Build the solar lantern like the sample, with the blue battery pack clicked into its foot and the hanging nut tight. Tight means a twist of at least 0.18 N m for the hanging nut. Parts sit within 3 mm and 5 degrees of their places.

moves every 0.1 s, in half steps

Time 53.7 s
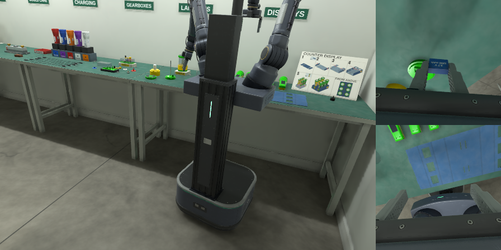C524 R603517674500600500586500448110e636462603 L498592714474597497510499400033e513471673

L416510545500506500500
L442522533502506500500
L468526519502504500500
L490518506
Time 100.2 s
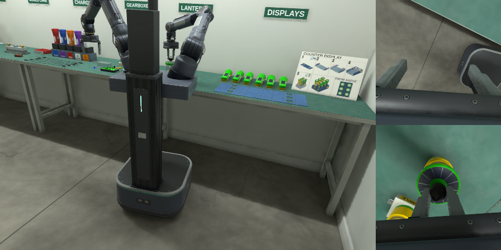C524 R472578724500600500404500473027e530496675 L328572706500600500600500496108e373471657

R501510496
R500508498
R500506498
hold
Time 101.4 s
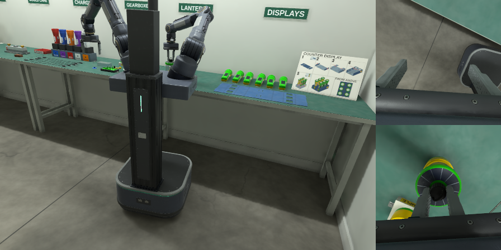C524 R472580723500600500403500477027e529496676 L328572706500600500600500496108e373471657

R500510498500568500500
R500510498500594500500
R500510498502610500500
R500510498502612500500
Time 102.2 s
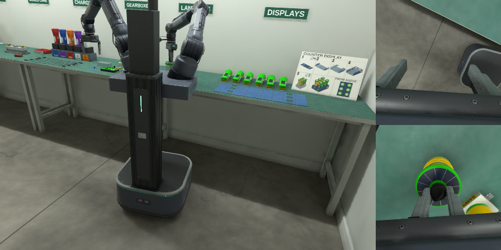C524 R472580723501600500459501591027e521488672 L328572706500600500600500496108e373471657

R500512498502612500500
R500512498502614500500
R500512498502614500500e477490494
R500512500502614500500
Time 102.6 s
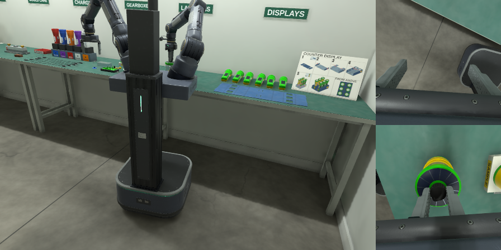C524 R472580723501600500544500590027e516485670 L328572706500600500600500496108e373471657

R500512500502616500500
R500512500502616500500
R500512500502614500500
R500512500502612500500
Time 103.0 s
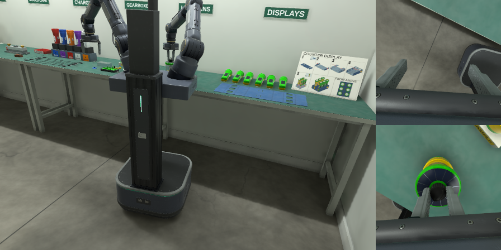C524 R472580723501600499595500531027e510482668 L328572706500600500600500496108e373471657

R502512500502614500500
R502512500502616500500
R502512500502616500500
R502512499502612500500
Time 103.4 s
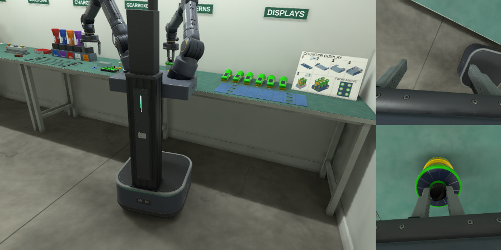C524 R472580723500600499593499462027e503480665 L328572706500600500600500496108e373471657

R502512499502612500500
R502512500502614500500
R502512500500612500500
R502512500500614500500
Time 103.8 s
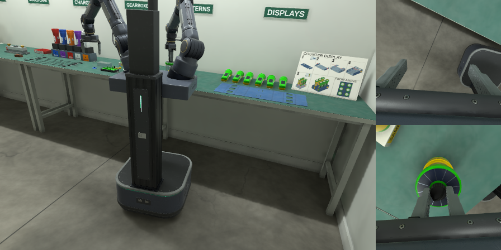C524 R472580723500600500539500408027e496479662 L328572706500600500600500496108e373471657

R502512499502614500500
R502512499502612499500
R502512499500614500500
R502512499500606500500
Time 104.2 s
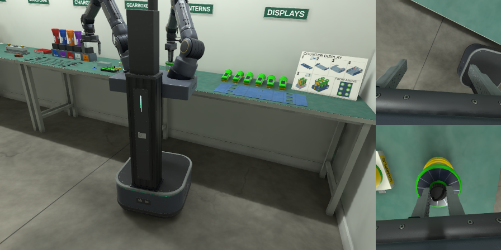C524 R472580723500600500461500408027e488479660 L328572706500600500600500496108e373471657

R502510499500570500500
hold
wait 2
R503504497500500500510
R503498497500498500500
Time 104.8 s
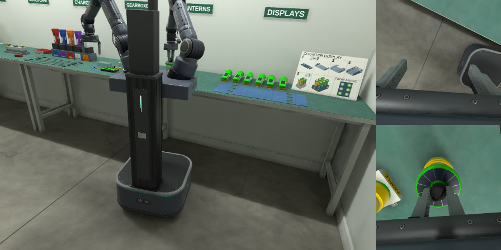C524 R472580723500600500435500424027e485479659 L328572706500600500600500496108e373471657

R503498497500486500500
R501498496500466500500
R500498498500434500500
R502498499500404500500
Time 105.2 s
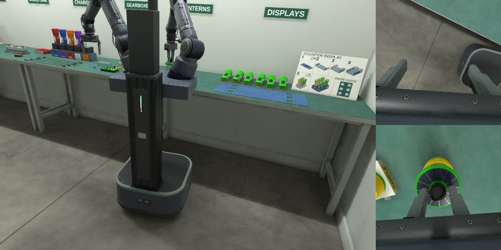C524 R472580723500600500456500410037e487479659 L328572706500600500600500496108e373471657

R502498499500388500500
R503498497500388500500
R500498498500386500500
R500498498500386500500
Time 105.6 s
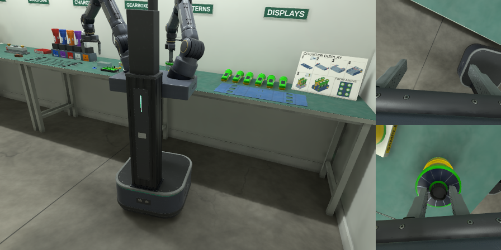C524 R472580723501600500532500405037e495478661 L328572706500600500600500496108e373471657

R500498498500384500500e545506518
R503500497500384500500
R502500499500388502500
R500498498500386500500
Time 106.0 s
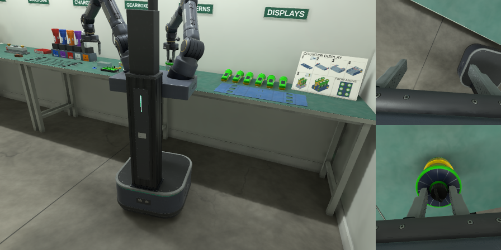C524 R472580723500600500591500459037e504479664 L328572706500600500600500496108e373471657

R500498498500388500500
R501498496500388500500
R502500499498386500500
R502500499498386500500
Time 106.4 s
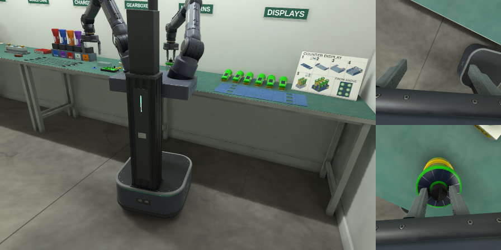C524 R472580723500600500596500527037e510481667 L328572706500600500600500496108e373471657

R500500498500384500500
R501498496500386500500
R501498496500386500500
R500500498500388500500
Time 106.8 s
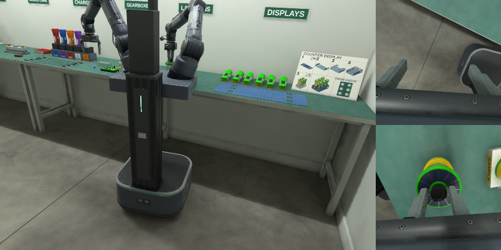C524 R472580723501600500536500593037e516485670 L328572706500600500600500496108e373471657

R502500499500388500500
R502500499500388500500
R502498499500386500500
R500498498500384500500
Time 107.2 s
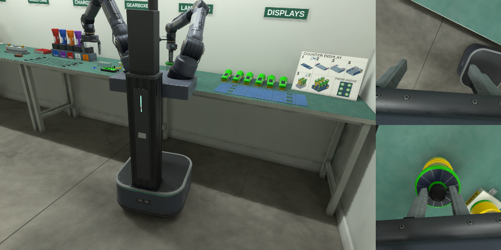C524 R472580723500600500469500595037e522488672 L328572706500600500600500496108e373471657

R500498498500384500500
R501500496500386500500
R501500496500386500500
R500500498500388500463
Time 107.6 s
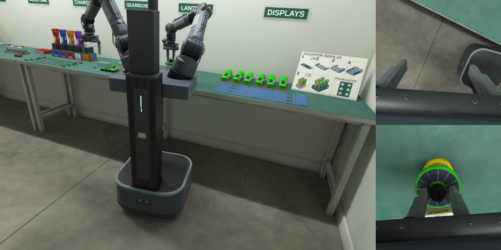C524 R472580723500600500406500533037e526492674 L328572706500600500600500496108e373471657

R502498499500386500500e521530514
R502498499500392500500
R502498499500430500500
R500500498500472500500
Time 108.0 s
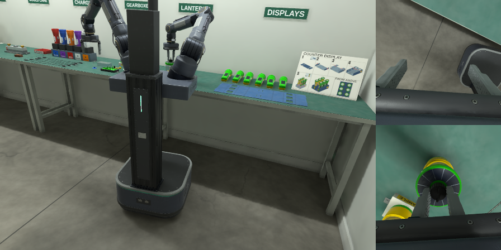C524 R472580723500600500405500468027e530497676 L328572706500600500600500496108e373471657

hold
R501500496500500500500
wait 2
R501506496500516500500
R500510498500536500500
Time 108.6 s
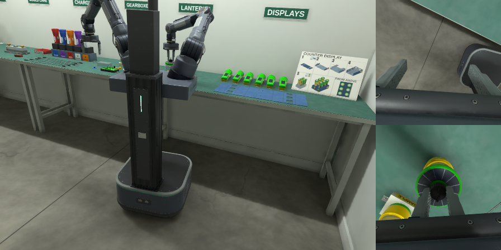C524 R472580723500600500407500464026e530497676 L328572706500600500600500496108e373471657

R501512496500568500500
R501512496500596500500
R501512496500612500500
R501512496500616500500
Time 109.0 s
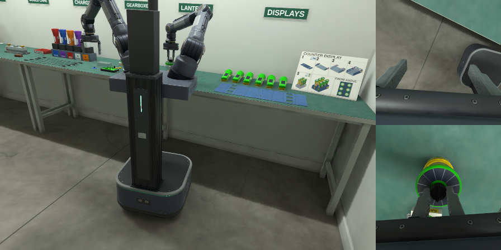C524 R472580724500600500403500525026e527493674 L328572706500600500600500496108e373471657

R501512496500616500500
R501512496500614500500
R501512496500614500500e478488497
R501512496500616500500
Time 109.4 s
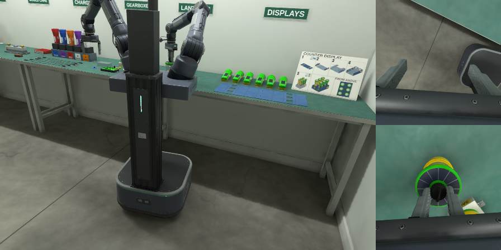C524 R472580723501600500451500587026e522489672 L328572706500600500600500496108e373471657

R499512498500616500500
R499512498500618500500
R500512498502616500500
R500512498502616500500
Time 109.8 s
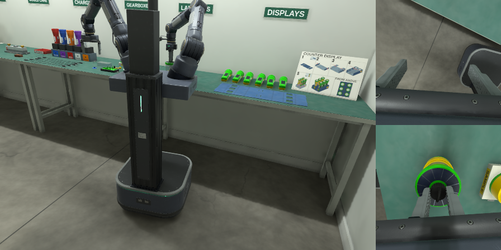C524 R472580723501600500530500595026e517485670 L328572706500600500600500496108e373471657

R500512498502614500500
R500512498502618500500
R500512498502618500500
R500512498502614500500
